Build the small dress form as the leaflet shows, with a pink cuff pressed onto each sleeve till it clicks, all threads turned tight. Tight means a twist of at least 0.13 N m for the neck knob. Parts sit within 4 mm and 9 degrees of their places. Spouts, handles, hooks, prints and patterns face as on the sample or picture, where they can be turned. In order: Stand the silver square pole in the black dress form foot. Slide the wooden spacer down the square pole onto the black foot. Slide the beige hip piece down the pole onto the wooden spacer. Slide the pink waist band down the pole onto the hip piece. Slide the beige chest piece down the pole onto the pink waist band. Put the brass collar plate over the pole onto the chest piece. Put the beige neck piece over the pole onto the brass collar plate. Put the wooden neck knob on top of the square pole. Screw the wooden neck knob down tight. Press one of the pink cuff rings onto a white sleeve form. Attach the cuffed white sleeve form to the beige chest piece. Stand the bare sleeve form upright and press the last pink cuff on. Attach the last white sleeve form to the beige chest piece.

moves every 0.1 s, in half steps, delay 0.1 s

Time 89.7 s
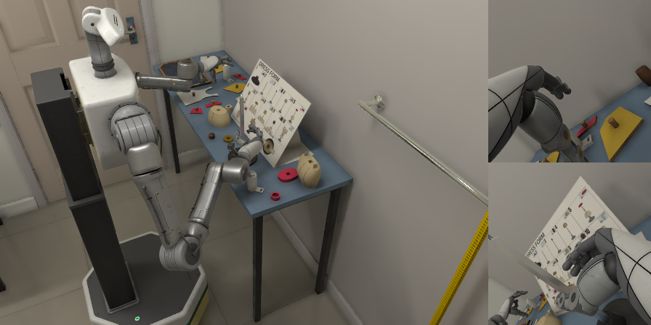C540 R497733584467503594594496533036t514524634i526577635m507577635r489543571e446755455 L472748732540578549435562456103t509508634i526390635m506388635r489456572e348726683

R524498439 L526496494480494498500i500510500m500510500
R533500422 L534494491475490496500i500509499m500511500
R539498409 L539494491469488495500t500498499i500509500m500511500
R541498405 L542494492466488494500t501494500i500510500m500511500
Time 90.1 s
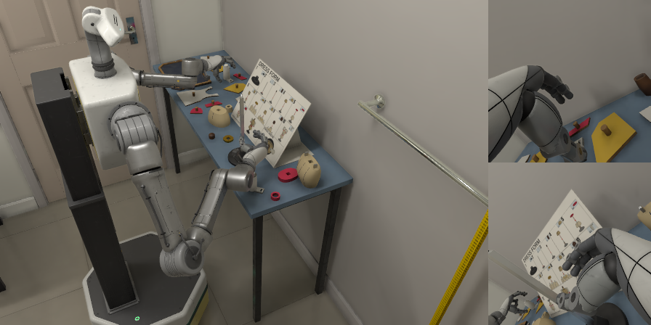C540 R503733573467503595594496533036t514524634i526577635m507577635r489543571e450746443 L477748731540583540438556445079t511498634i526402636m506402635r489456572e354725685

R540498404 L543494493468488493500t501491500i500511500m500510500
R539500409 L541494494469488495500t502490500i500511500m500510500e553494508
R535498418 L540496493467488496500t502489500i500505500m500505500
R526498438e518432464 L541494494466488494500t500499500i500501500m501500500
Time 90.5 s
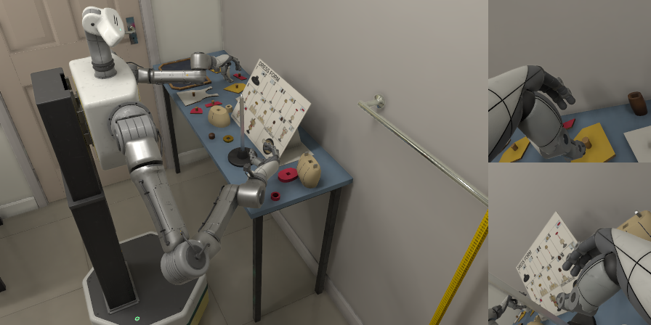C540 R512733553467503594594496533036t514524634i526577635m507577635r489543571e456725425 L487748729541588522446543428057t512489634i526416636m506415635r489456572e364725687

R517498458e511458479 L543496493466490494500t500489499i499507499m500506499r500500498
R507500477e507480491 L541496494469490495500t500499500i500502500m500502500r501500500
Re504492500 L541496494469488495500t501497500
L541498494468488493500t500494500i500501500m500502500
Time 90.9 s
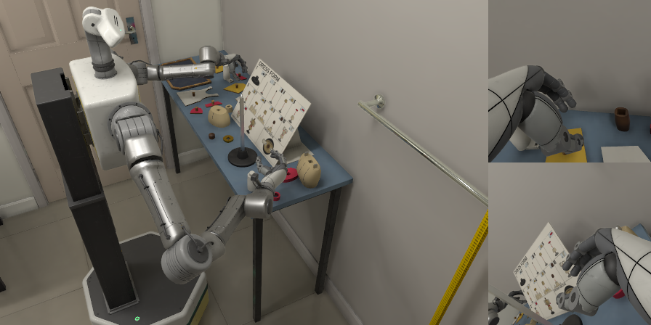C540 R516733544467503594594496533036t514524634i526577635m507577635r489543571e458715420 L496748727544590504454526415042t514480634i525422635m507421635r489456571e375724687

L541498494466488494500t500498500i500499500m500499500r499500500
L542506492469488495500m500499500
L541514490475490496500
L533520489485494498500
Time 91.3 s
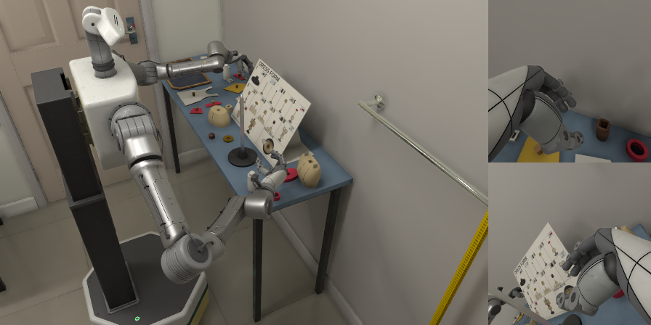C540 R516733543467503594594496533036t514524634i526577635m507577635r489543571e458714420 L505748725548587486462506408042t514478634i525420635m507419635r489457571e386724686

L521520492
L509516495
L502506499500500500500
hold
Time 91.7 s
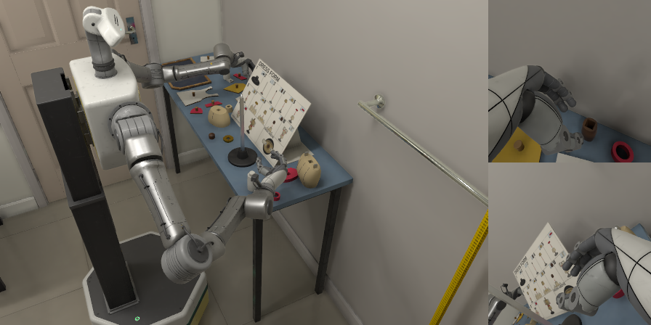C540 R516733543467503594594496533036t514524634i526577635m507577635r489543571e458714420 L511753723549585482465500406043t514479634i525420635m507419635r489457571e392726683

hold
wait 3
R498498501 L497498502
hold
hold
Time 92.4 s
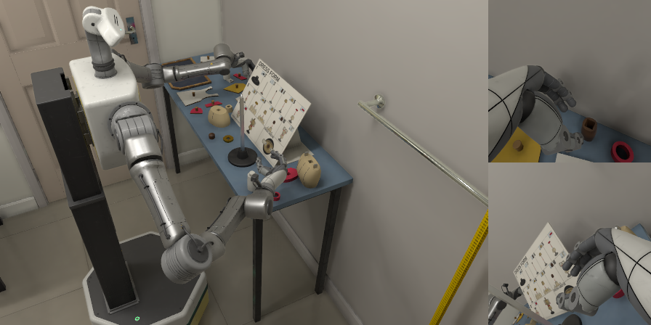C540 R516733543467503594594496533036t514524634i526577635m507577635r489543571e458715420 L511753723549585481465500406043t514479634i525420635m507419635r489457571e392726683

L499500498
L503506498
L509516495499502498500
L518530491501504497500
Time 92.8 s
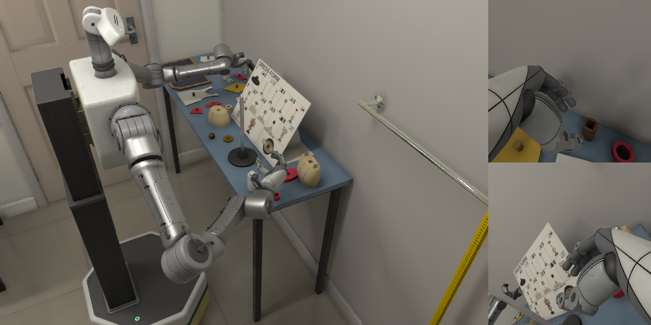C540 R516733544467503594594496533036t514524634i526577635m507577635r489543571e458715420 L511754723549585481465500406043t514479634i525420635m507419635r489457571e393726683

L524542490t500499500i500502500m500502500
L523540491t500498500i500501500m500501500
L518534491t500493499i500503499m500503499r500500498
L514524492t500501500i501500500m501500500r501500500
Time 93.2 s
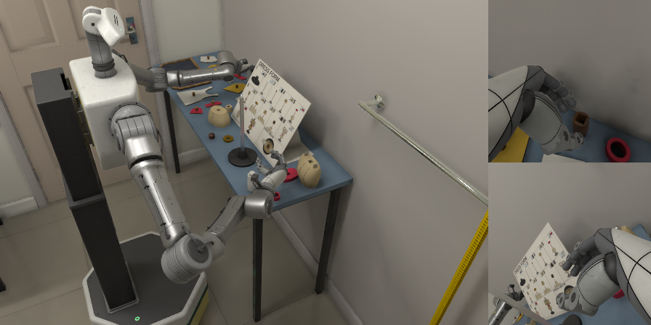C540 R516733544467503594594496533036t514524634i526577635m507577635r489543571e458715420 L516762722550585480463500407041t514478634i525421635m507420635r489457571e397729680

L509518495t500496500i500502500m500503500r501500500
Lt500502501i501497501m500500501r500500501
R498500501 L503504498
Li501494501
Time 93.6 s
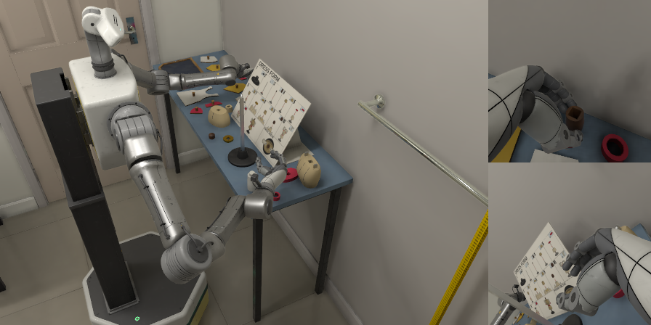C540 R516733544467503594594496533036t514524634i526577635m507577635r489543571e458715420 L518766721550585481463501407035t514475634i525426635m507422635r490457571e399731677

Lt500498500i501498501m500502500
Lt501494500i501503501m500506500
Lt501494500
Lt501495500i500505500m500506500
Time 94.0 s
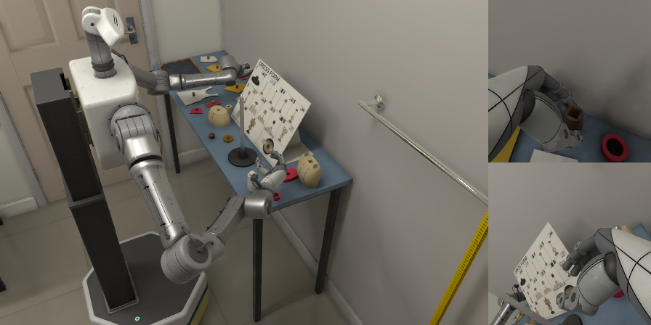C540 R516733544467503594594496533036t514524634i526577635m507577635r489543571e458715420 L518766721550584481464501407033t514474634i525427636m507424636r489457571e399731677

Lt500499500i500501500m500506500
Lm500506500
Lt500497499i500502499m500501499
Lt501491498i500505499m500502499r500500499
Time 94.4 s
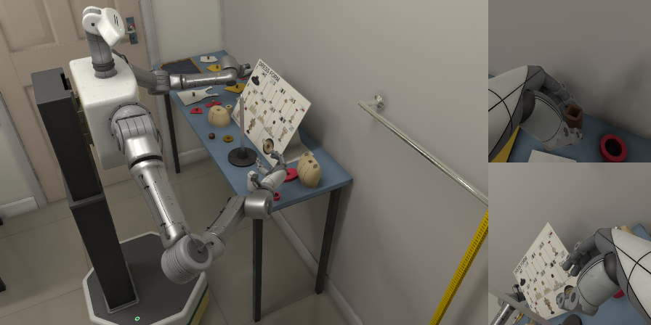C540 R516733544467503594594496533036t514524634i526577635m507577635r489543571e458715420 L519766721550585481463500407027t515473635i525429636m507431636r489457571e400731677

Lt502485497i499507499m500504498r500500497
Lt502483496i499508498m500507497
Lt501489497i499506498m500505498r500500497
Lt501490497i499507498r500500497
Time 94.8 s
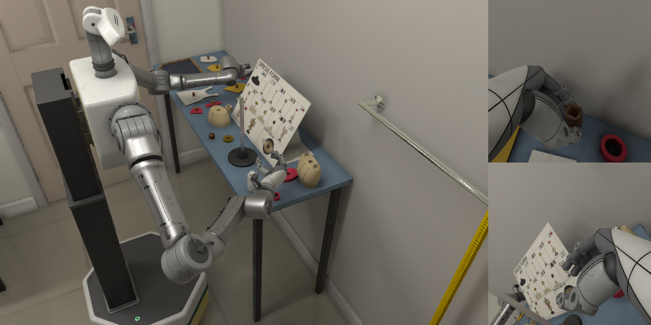C540 R516733544467503594594496533036t514524634i526577635m507577635r489543571e458715420 L519766721550585481463500407024t515471634i526430636m507431635r489456568e400731677

Lt501489497r500500497
Lt501489497i499506498r500499497
hold
Lt501489497r500499497
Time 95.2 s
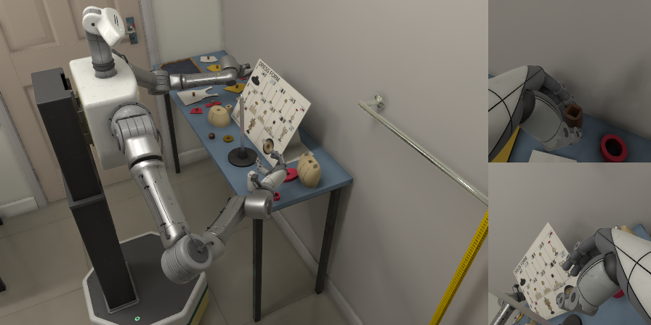C540 R516733544467503594594496533036t514524634i526577635m507577635r489543571e458715420 L518766721550585481463500407024t515471634i526430636m507431635r489456565e399731677

R497492499 L497492499e501488506
R497482499e504484502 L497482499e501478506
R497470499e504472502 L497470499t501489498r500499498e503470501
R497460499e504462502 L497460499e505462497
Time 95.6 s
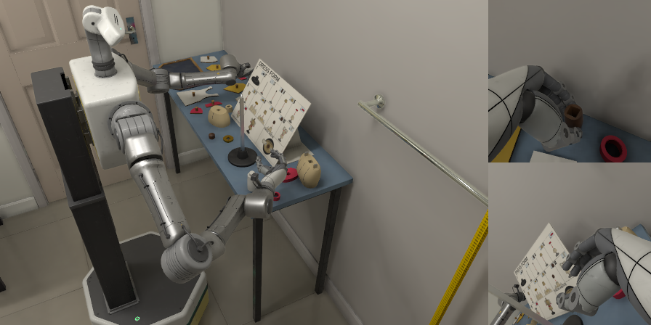C540 R516731544467503594594496533036t514524634i526577635m507577635r489543571e458713420 L518764721550585481463500407024t515471634i526430635m507431635r489455562e399728678

R497452499e504456502 L497452499e504454500
R498444501e505452501 L499444498e505450501
R498446501e505454501 L499444498e505452501
R497452499e504456502 L498450501e504456500
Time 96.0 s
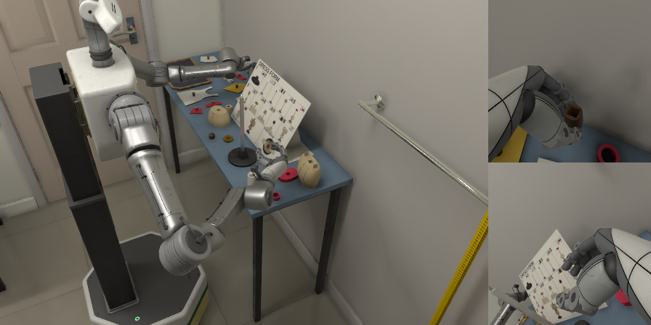C540 R516722544467503594594496533036t514524634i526577635m507577635r489543571e458704419 L518755721550585481463500407024t515471634i526430635m507431635r489454560e399719678

R497456499e504458502 L498456501e504456500
R497456499e504458502 L497456499e504456500
R497458499e504460502 L497456499e505458497
R497456499e504460502 L497456499e505458497
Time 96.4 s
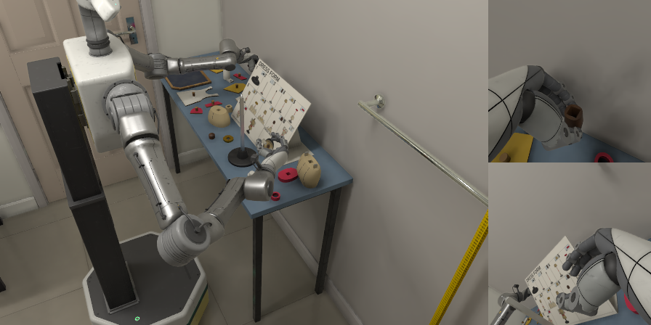C540 R516712544467503594594496533036t514524634i526577635m507577635r489543571e458695419 L518745721550585481463500407024t515471634i526430635m507431635r489454560e399710679

R497454499e504458502 L499456498e506456499
R497454499e505456501 L499454498e504454500
R497456499e505458501 L498454501e504456500
R498458501e505462504 L498458501e506458499
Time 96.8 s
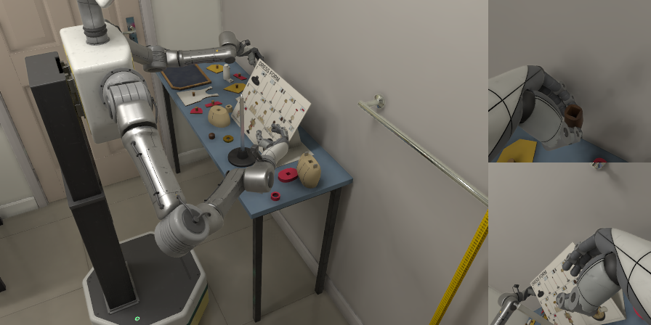C540 R516703544467503594594496533036t514524634i526577635m507577635r489543571e458686419 L518736720550585481463500407024t515471634i526430635m507431635r489454560e399701679

R498460501e505462504 L497460499e505458497
R497458499e505458504 L497456499e505456497
R497454499e504456502 L497454499e504456500
R497454499e504458502 L497454499e504456500
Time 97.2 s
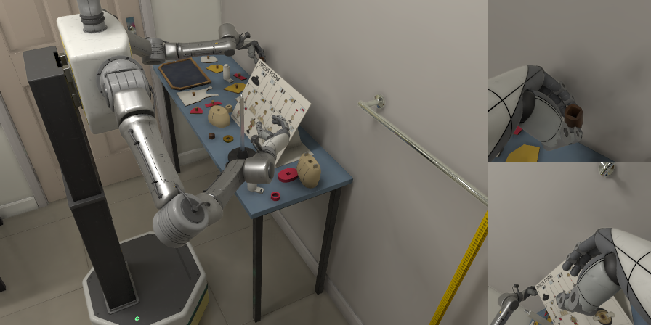C540 R516693544467503594594496533036t514524634i526577635m507577635r489543571e458675419 L518726721550585481463500407024t515471634i526430635m507431635r489454560e399690678

R497456499e504458502 L497456499e504456500
R497462499e505460504 L497460499e505458497
R497470499e506464506 L497470499e506462494
R497480499e505476504 L497480499e507474496
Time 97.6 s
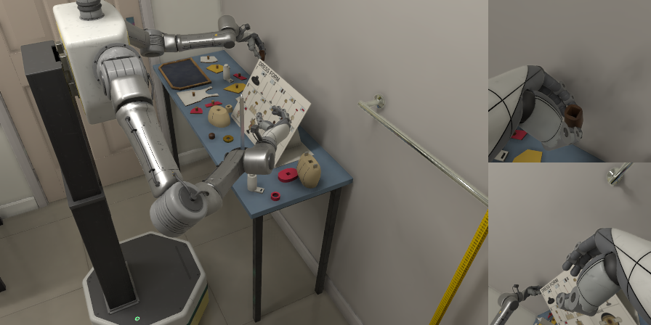C540 R516685544467503594594496533036t514524634i526577635m507577635r489543571e458668419 L518718721550585481463500407024t515471634i526430635m507431635r489454560e399683678

Re505492504
hold
hold
hold
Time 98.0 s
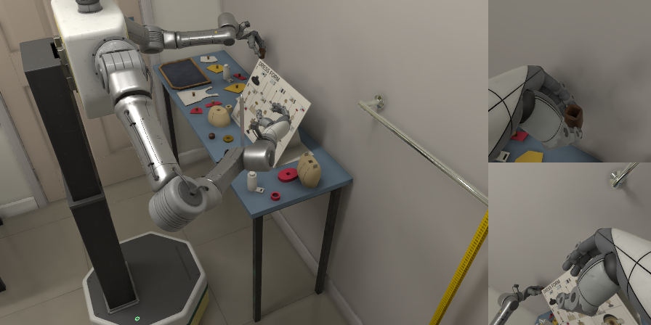C540 R516683544467503594594496533036t514524634i526577635m507577635r489543571e458665420 L518716721550585481463500407024t515471634i526430635m507431635r489454560e399680678

hold
L497488490500504500500
L494478478500508500500
L490460459500514500500
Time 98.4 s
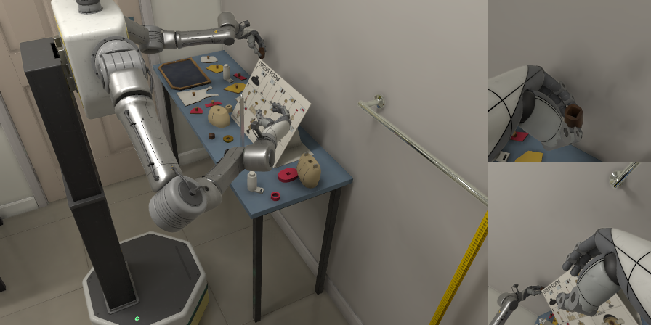C540 R516683544467503594594496533036t514524634i526577635m507577635r489543571e458665420 L518715719549585480461500408024t515471634i526430635m507431635r489454560e399680678

L485444444499518498500
L482430431500522500500
L483424424498526501500t502486497i499507499m499506498r500499500
L483424421498528501500t502485496i499508498
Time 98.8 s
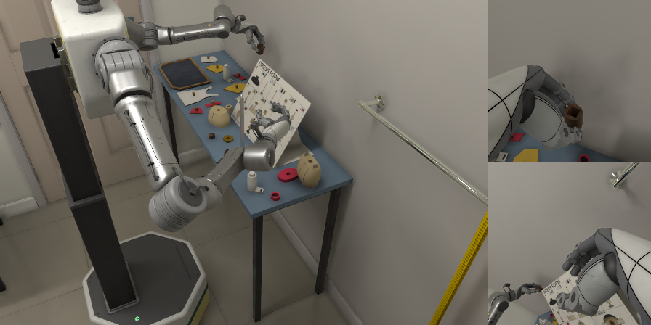C540 R516683544467503594594496533036t514524634i526577635m507577635r489543571e458665420 L516703707546585474450501414024t515471634i526430635m507431635r489454560e393678681

L482426420498530501500t502485496m499507497e486466527
L482428415500532500500t502485496m500507497e488466526
L483432412497532499500t502485496e493466523
L481440409497536499500t502485496
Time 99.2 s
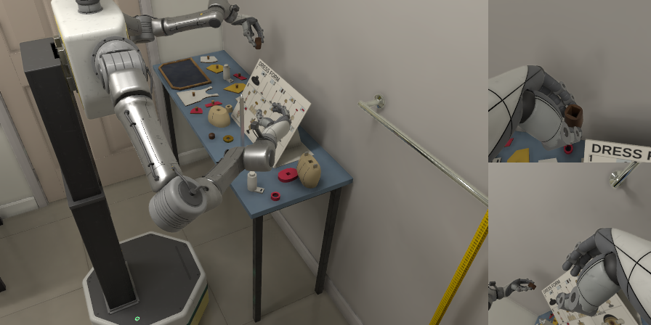C540 R516683544467503594594496533036t514524634i526577635m507577635r489543571e458665420 L513688689540585465433501426024t515471634i526430636m507431635r489453560e389672687

L480448407498538501500
L481462406498538501500
L482470408498540501500
L483480410497540499500
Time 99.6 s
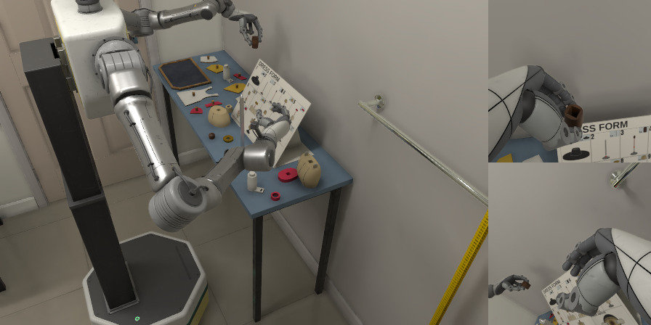C540 R516683544467503594594496533036t514524634i526577635m507577635r489543571e458665420 L509679669529585455416500446024t515471634i526430636m507431635r489453560e388667690

L482488411497540499500
L482494411500540500500
L482496411500540500500
L481498406498540501500
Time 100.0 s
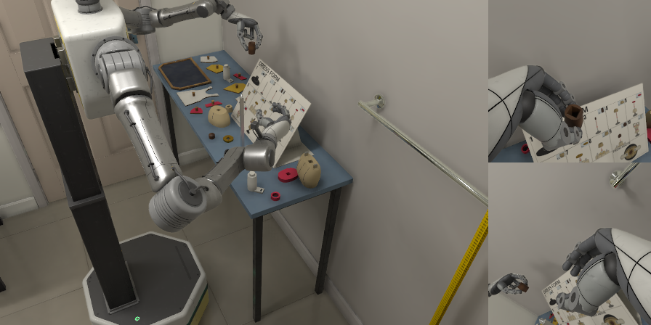C540 R516683544467503594594496533036t514524634i526577635m507577635r489543571e458665420 L505677650515585449404501472024t515471634i526430636m507431635r489453560e390665690

L482500404497538499500
L481500397497538499500
L480500396500538500500
L479502391500538500500
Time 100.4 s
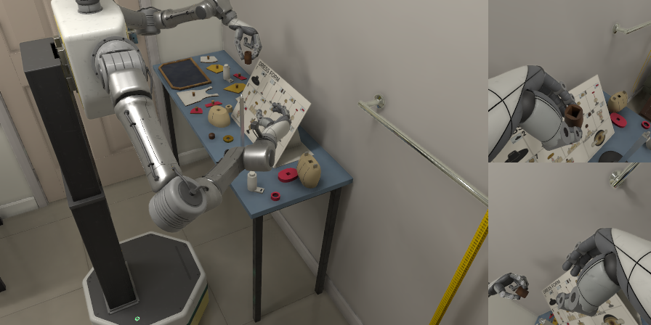C540 R516683544467503594594496533036t514524634i526577635m507577635r489543571e458665420 L501678630501584446400500499024t515471634i526430636m507431635r489453560e396665689

L479502391498536501500
L478504392498534501500t501487497m500505498
L480506396499532498500t502486497
L482514411499528498500t502485496m500506498
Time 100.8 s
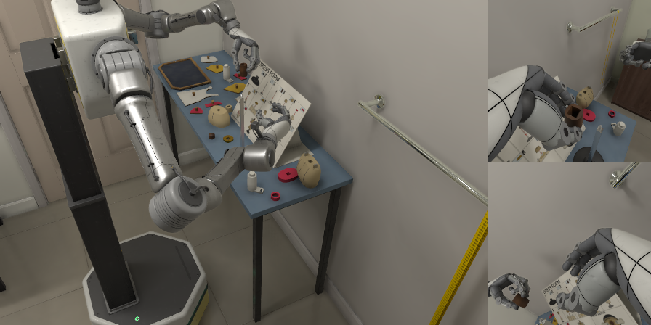C540 R516683543467503594594496533036t514524634i526577635m507577635r489543571e458665420 L497679607487584448403500525024t515471634i526431636m507431635r489453560e406667684

L484524430500522500500t502484496
L489528462498512501500t502486496m500505498
L494526490t501489498i499506499m500504499
L497518502
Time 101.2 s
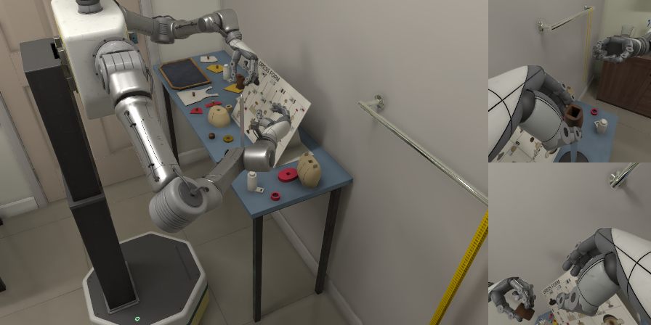C540 R516683543467503594594496533036t514524634i526577635m507577635r489543571e458665420 L495684594480584450407500537024t515471634i526431636m507431635r489453560e413670679

L497506502i498506498
hold
hold
L499506498503500498500
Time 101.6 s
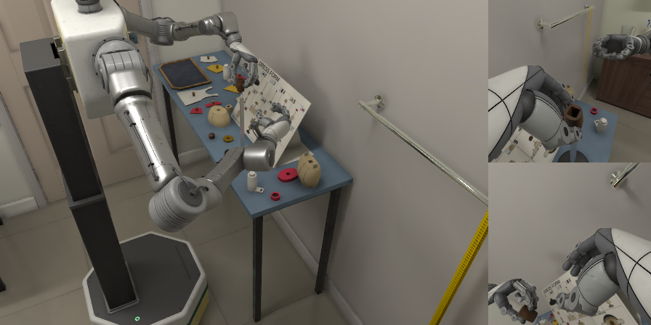C540 R516683543467503594594496533036t514524634i526577635m507577635r489543571e458665420 L495686594480584450407500537024t515471635i525430635m507431635r489453560e412672678

L501514497504500500500
L501520497
L500520500502500499500
L497520499502500499500
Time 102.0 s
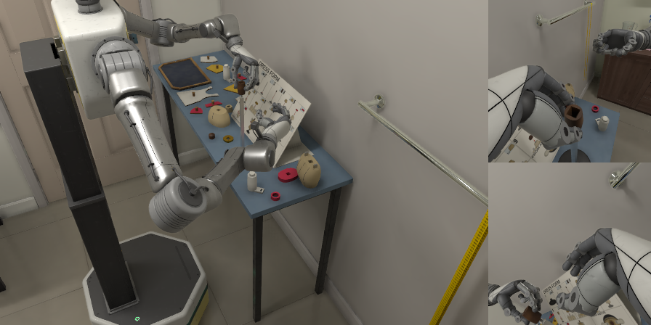C540 R516683543467503594594496533036t514524634i526577635m507577635r489543571e458665420 L496690594480585452407500537024t515471635i525430635m507431635r489453560e412673677

L496520500
L497522502
L497528502
L497544502
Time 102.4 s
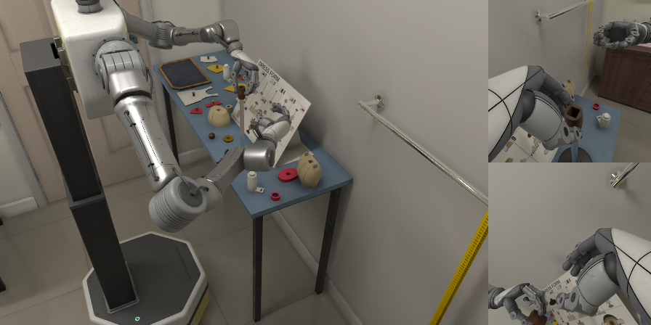C540 R516683543467503594594496533036t514524634i526577635m507577635r489543571e458665420 L496694594480585452407499537024t515471635i525430635m507431635r489453560e411675676

L496560500
L497574499
L498582501
L497586502t501488497
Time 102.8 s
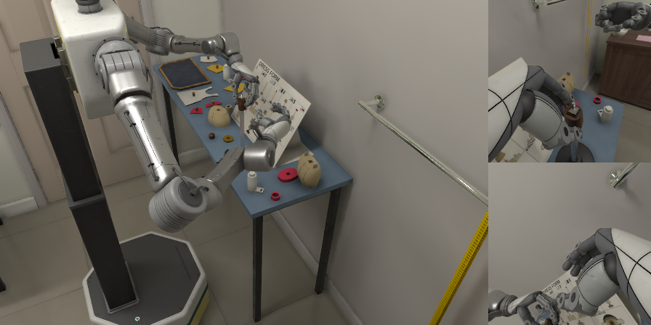C540 R516683543467503594594496533036t514524634i526577635m507577635r489543571e458665420 L496711594480585452407499537024t515471635i525430635m507431635r489453560e407682673

L497584502t502486496i499507498m499505498
L496584500t502485496i499508498m499506498
L496584500t502485496i499509498m500507497
L496586500t501485496
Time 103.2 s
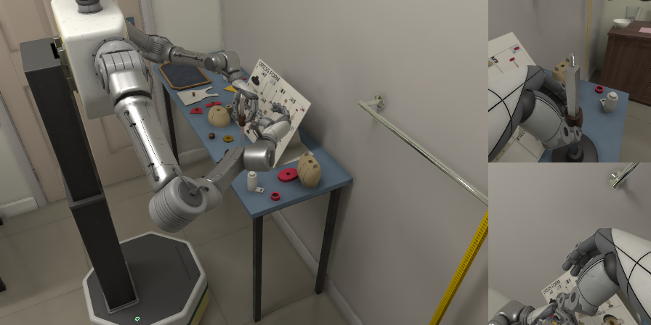C540 R516683543467503594594496533036t514524634i526577635m507577635r489543571e458665420 L495727594480585452407499537024t515470634i525430636m506431635r489453560e404687669

L498584501t501485496
L498582501t501485496
L497578502t501485496
L497564502t501485496
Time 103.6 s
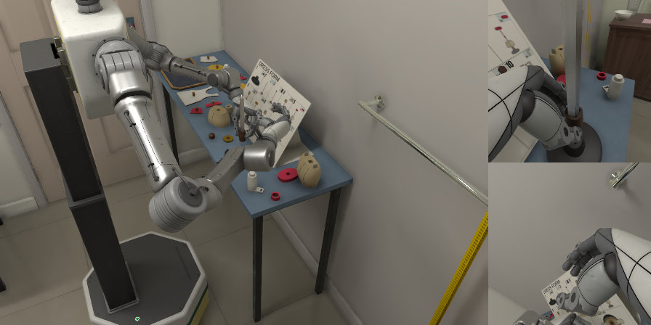C540 R516683543467503594594496533036t514524634i526577635m507577635r489543571e458665420 L495747594480585452407499537024t515471634i526430636m507431635r489453560e402694663

L496548500t501485496
L498532501t501485496m499506498
L498522501t501487497i499507498m500505498
L498510501t501489497i499506498m500504498
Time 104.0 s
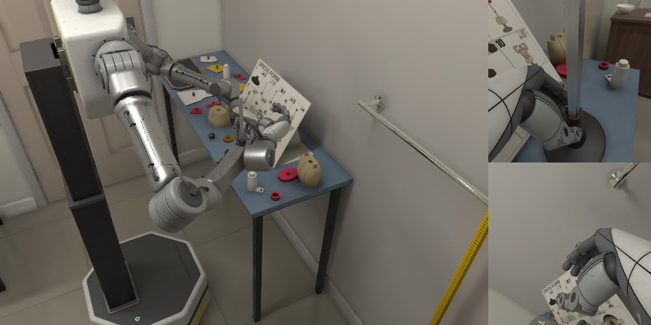C540 R516683543467503594594496533036t514524634i526577635m507577635r489543571e458665420 L495755594480585452407499537024t515471634i526430636m507431635r489453560e402695661

Lt501489497
Lt501488497i499507498
Lt501489498m500504499
hold
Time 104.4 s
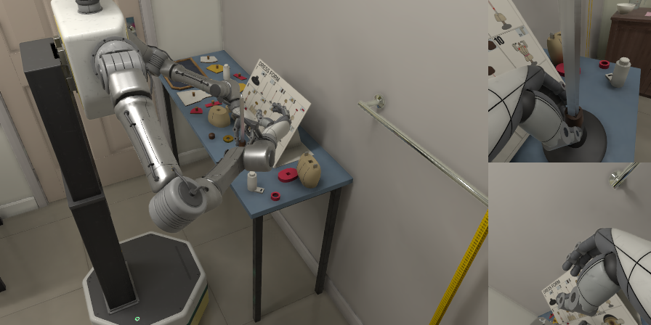C540 R516683543467503594594496533036t514524634i526577635m507577635r489543571e458665420 L495756594480585452407499537024t515471634i526430635m507431635r489453560e402696660

Lt501492498i499505499m500503499
Lt500497499i500502499m500501499
Lt500500499i500499500m500500499
Lt500501500m500499500
Li500499500m500499500
Lt500501500i500499500m500499500
Lt500503500i500497500m500497500
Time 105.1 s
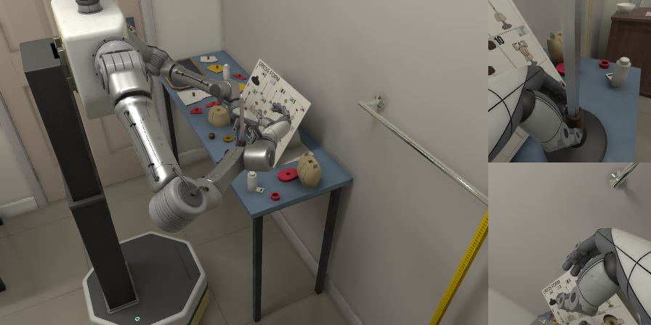C540 R516683543467503594594496533036t514524634i526577635m507577635r489543571e458665420 L495756594480585452407499537028t515473634i526428636m507429635r489453560e402696660

Lt499504500i500494500m500494500r500501503
Lt500503500i500495500r500501506
Lt500501500r500501506
Lr500501506
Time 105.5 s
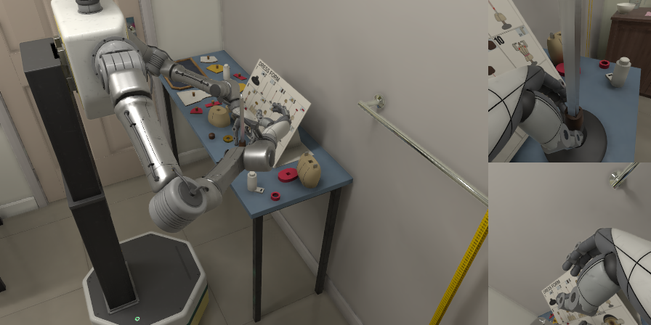C540 R516683543467503594594496533036t514524634i526577635m507577635r489543571e458665420 L495756594480585452407499537037t514476634i526423636m507423635r489454566e402696660

L499490505t499503500i499496500m500496501r500502504
L503478512t499506500i499494500m500493501r500502504
L508464521i500495500m500494500r500501502
L508454525
